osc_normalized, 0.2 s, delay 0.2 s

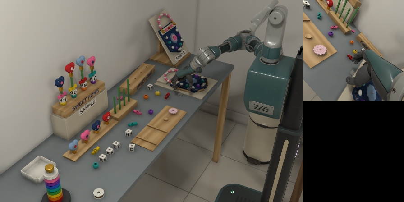R 473 -105 73, 0 0 -100, 97 24 0, 54, tips 15 13 124, 24 84 126, 6 81 125, -10 41 66, -21 39 59. Base. Camera -147 1460 1155, 38 -73 -57, -89 -46 0

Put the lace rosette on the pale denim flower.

[-0.020, 0.266, -0.018, 0.001, 0.000, -0.019, -0.17, 0.000, 0.000, 0.000, 0.000, 0.000, 0.000, 0.000, 0.000, 0.000, 0.000, 0.000, 0.000, 0.000, 0.000, 0.000, 0.000, 0.000, 0.000]
